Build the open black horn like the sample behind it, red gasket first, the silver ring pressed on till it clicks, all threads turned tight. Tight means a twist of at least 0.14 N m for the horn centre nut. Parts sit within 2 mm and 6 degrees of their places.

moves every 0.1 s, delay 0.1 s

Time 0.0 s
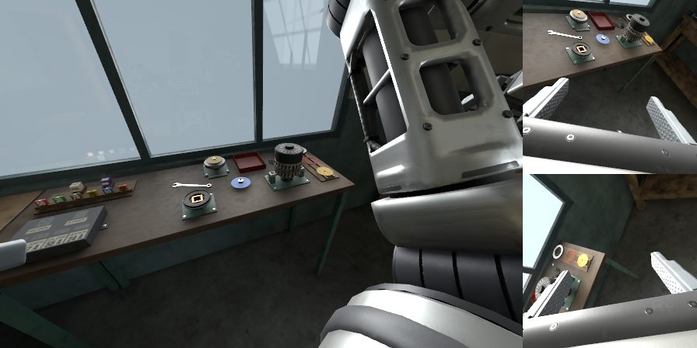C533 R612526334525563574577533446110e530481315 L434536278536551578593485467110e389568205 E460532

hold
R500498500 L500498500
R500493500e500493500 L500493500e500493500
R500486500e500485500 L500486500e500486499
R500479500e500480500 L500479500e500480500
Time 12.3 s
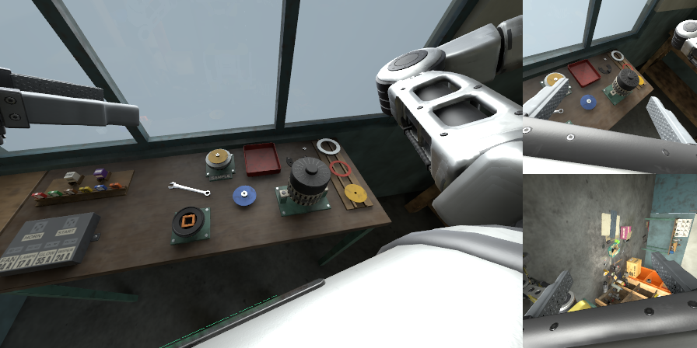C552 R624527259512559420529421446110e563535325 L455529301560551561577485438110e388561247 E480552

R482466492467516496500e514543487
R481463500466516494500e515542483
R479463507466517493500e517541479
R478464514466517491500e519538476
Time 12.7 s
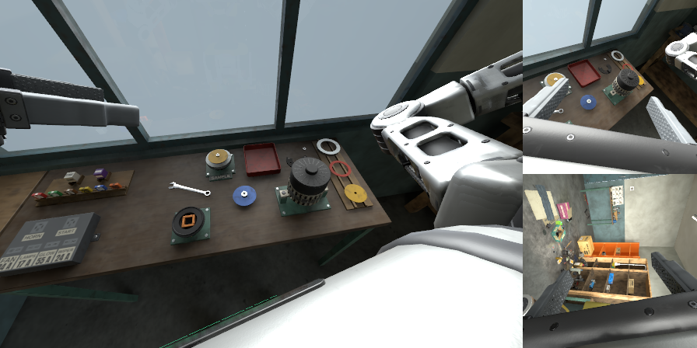C552 R616512258492513401514402486110e569554320 L455529301560551561577485438110e388561247 E480552

R477466521466517490500e519535474
R476470529466517489500e520532471
R476475536466516488500e521529469
R477481541466516487500e521526467
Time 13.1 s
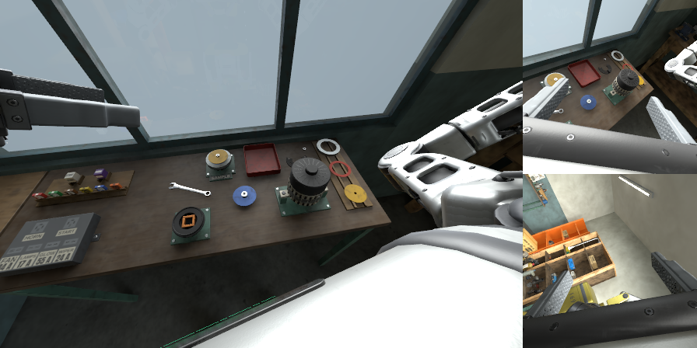C552 R606498268466467412502406534110e577569309 L455529301560551561577485437110e388561246 E480552

R478489545466515486500e522522466
R479496548466515485500e522518465
R480504551467514484500e522514464
R483512551468513484500e522510464
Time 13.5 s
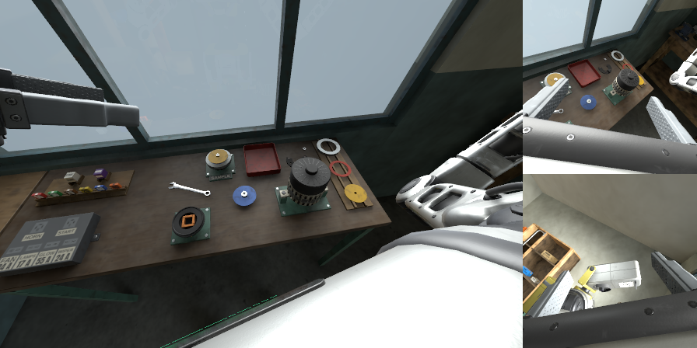C552 R596494288439441447497435576110e586579294 L455529301560551561577485438110e388561247 E480552

R486520550468513484500e521507464
R488526548468513484500e520504465
R491533544469511483500e520500466
R495538540470510483500e519497468
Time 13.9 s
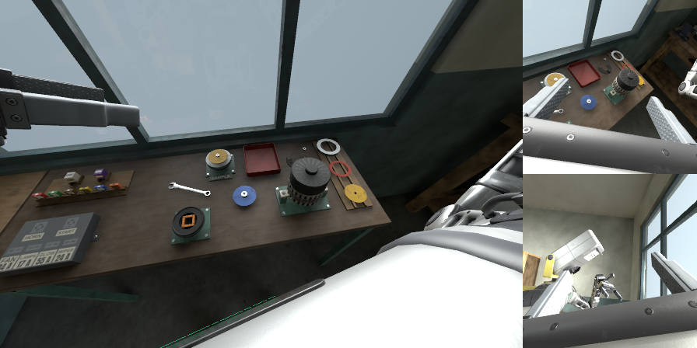C552 R590504310419442490503478598110e595582279 L455529301560551561577485437110e388561247 E480552

R498542536471510484500e518495469
R501545531472510484500e517493471
R504547526474509484500e517490473
R508548521475508484500
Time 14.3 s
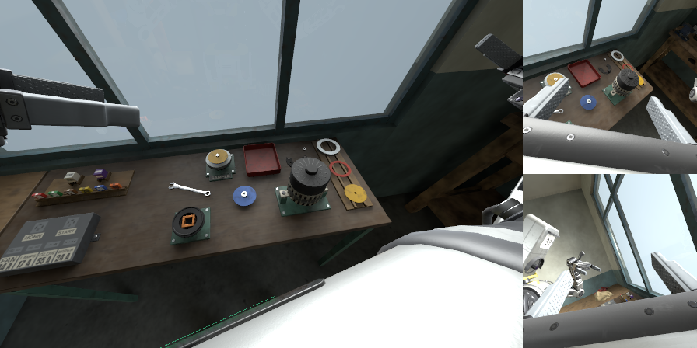C552 R590523324408466522517519597110e602580265 L455529301560551561577485437110e388561247 E480552

R510547516476508485500
R511546511477508486500
R512544506478507486500e512487479
R514541503479506487500e513484481
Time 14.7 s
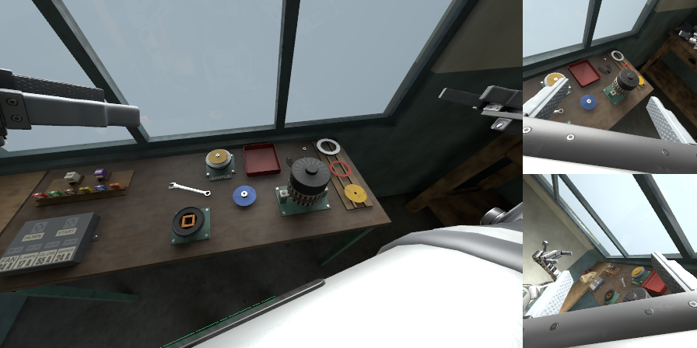C552 R594541330408494538532543584110e608576256 L455529301560551561577485437110e388561247 E480552

R515538500481506488500
R515535498483505489500
R515532496485504490500
R514528494486504490500
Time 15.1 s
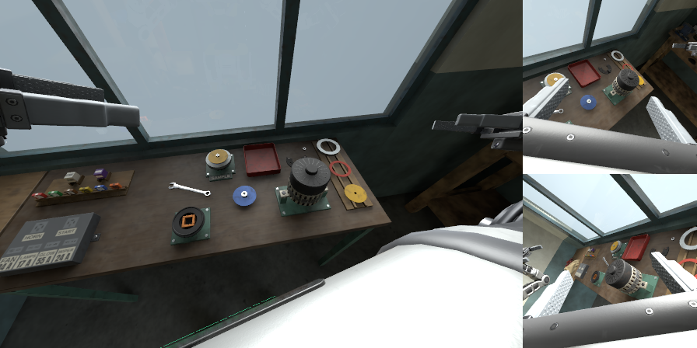C552 R601559330413525544549559564110e612570249 L455529301560551561577485437110e388561247 E480552

R513524493487504491500e507488490
R511521494489503493500e506489492
R510518495491502494500e505490494
R509514495493502495500e503493496
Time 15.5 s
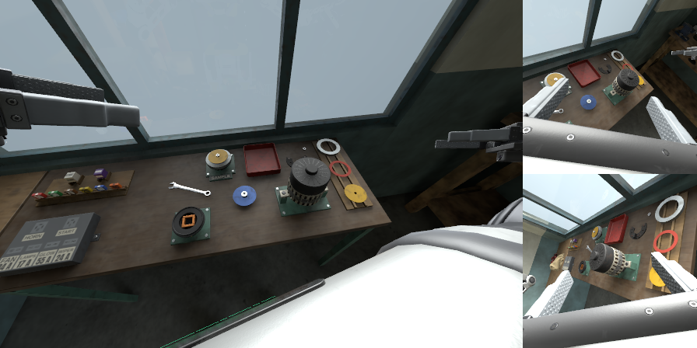C552 R606569328420543542559563550110e615565245 L455529301560551561577485438110e388561247 E480552

R507510495495501496500
R505507496496501497500
R503504499497501498500
hold
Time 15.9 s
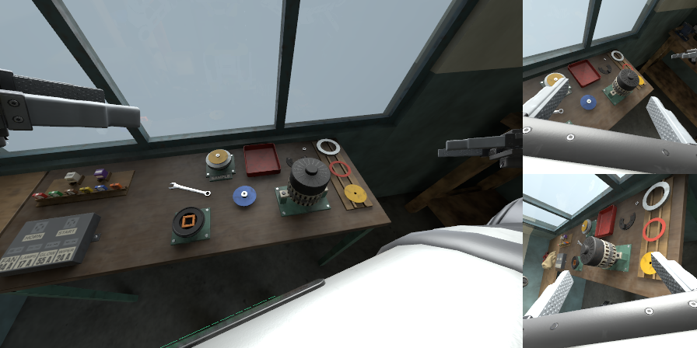C552 R609574326423550540564563544110e616563244 L455529301560551561577485437110e388562246 E480552

hold
hold
R495507506500502497500
R489516513500504493497
R483525520500507488500
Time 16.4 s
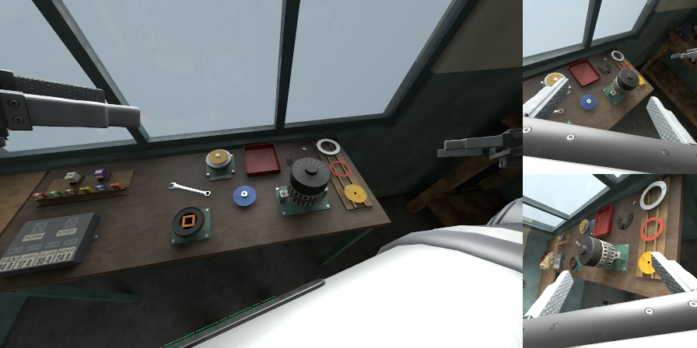C552 R609575327425552540566562542110e616563243 L455529301560551561577485438110e388562246 E480552

R479530525499509485500
R478533527499510484500
R478533527499510484497
R478533527499510484500
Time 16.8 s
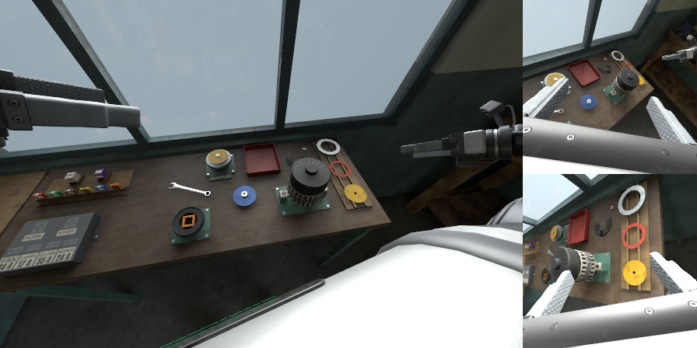C552 R600587337442566547581548533107e615565242 L455529301560551561577485438110e388561246 E480552

R478533527499510484500
R478532527500510484500
R478532527499510484496
R478532527499510484500
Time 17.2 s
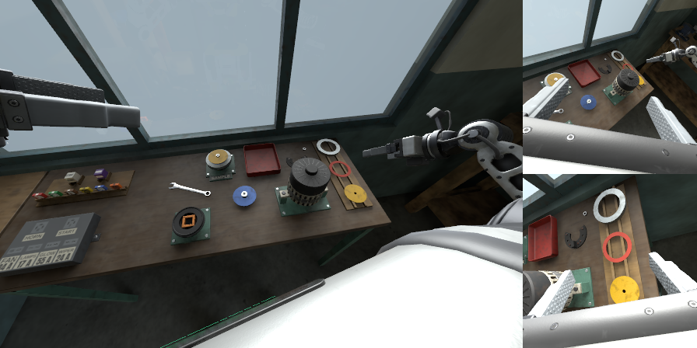C552 R591602349467578553594527520104e617563248 L455529301560551561577485438110e388561246 E480552

R479532527499510484500
R484531524500509487500e492507538
R489530521500507490500e486517529
R493527516500504494500
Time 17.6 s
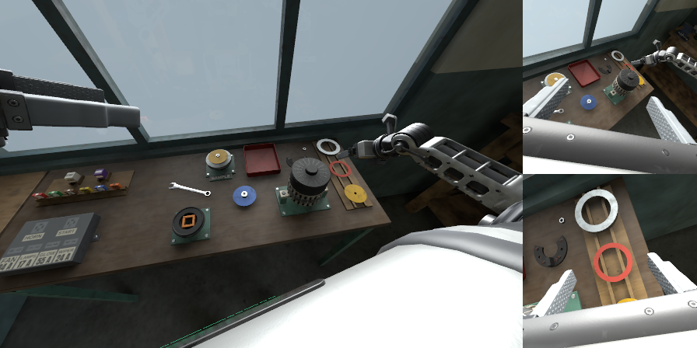C552 R582615360492583555600506506100e616562264 L455529301560551561577485438110e388561246 E480552

R497522512
R499513506
hold
R501500500
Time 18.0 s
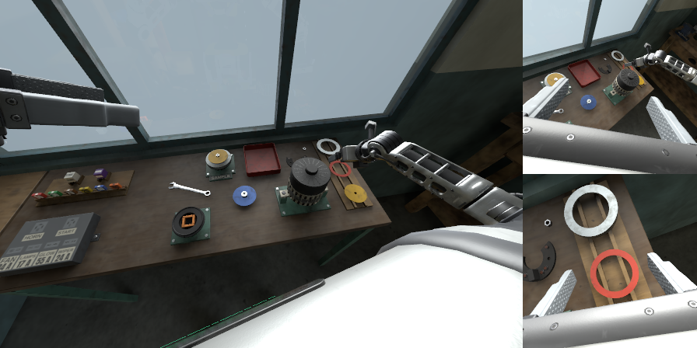C552 R580624365498584555600500502100e611568270 L455529301560551561577485438110e388561247 E480552

hold
hold
R500500500
R500506500
R499518500
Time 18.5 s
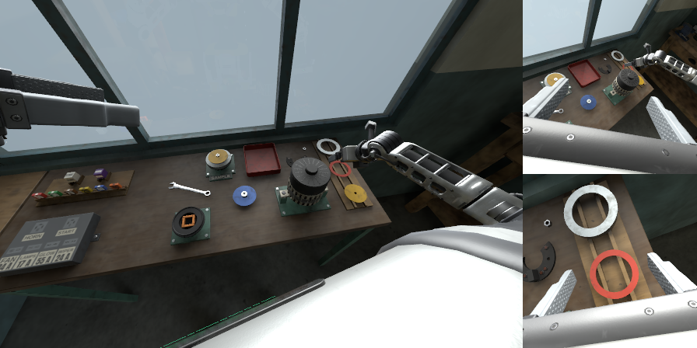C552 R580625365498584555600500503100e611568270 L455529301560551561577485438110e388561247 E480552

R499525500
R500524500
R500517499500500499500
hold
